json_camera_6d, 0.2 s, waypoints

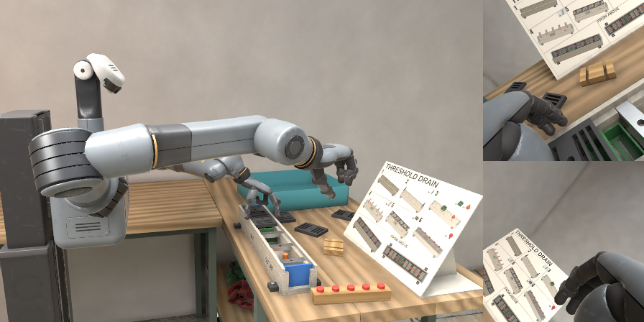R 207 53 865, 38 78 49, 68 -60 42, 31, tips 17 23 124, 26 71 124, 6 70 124, -13 40 66. L 70 182 1375, 4 100 8, -98 6 -21, 87, tips 16 5 124, 28 -99 125, 6 -99 124, -13 -41 66. Base. Camera 565, 0 -98 -21
{"right": {"position": [0.207, 0.053, 0.865], "rotation": [-0.620, -0.175, 0.765, 0.684, -0.597, 0.418], "gripper": 0.031, "thumb": [0.017, 0.023, 0.124], "index": [0.026, 0.071, 0.124], "middle": [0.006, 0.070, 0.124], "ring": [-0.013, 0.040, 0.066]}, "left": {"position": [0.070, 0.182, 1.375], "rotation": [0.213, 0.071, -0.974, -0.976, 0.060, -0.209], "gripper": 0.087, "thumb": [0.016, 0.005, 0.124], "index": [0.028, -0.099, 0.125], "middle": [0.006, -0.099, 0.124], "ring": [-0.013, -0.041, 0.066]}, "base": [0.000, 0.000, 0.000]}

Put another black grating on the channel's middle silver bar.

{"right": {"position": [0.207, 0.052, 0.865], "rotation": [-0.620, -0.174, 0.765, 0.684, -0.597, 0.418], "gripper": 0.031, "thumb": [0.017, 0.023, 0.124], "index": [0.025, 0.070, 0.124], "middle": [0.006, 0.071, 0.124], "ring": [-0.013, 0.040, 0.066]}, "left": {"position": [0.071, 0.167, 1.373], "rotation": [0.222, 0.070, -0.973, -0.974, 0.062, -0.218], "gripper": 0.088, "thumb": [0.017, 0.006, 0.124], "index": [0.028, -0.099, 0.125], "middle": [0.006, -0.099, 0.124], "ring": [-0.013, -0.041, 0.067]}, "base": [0.000, 0.000, 0.000]}
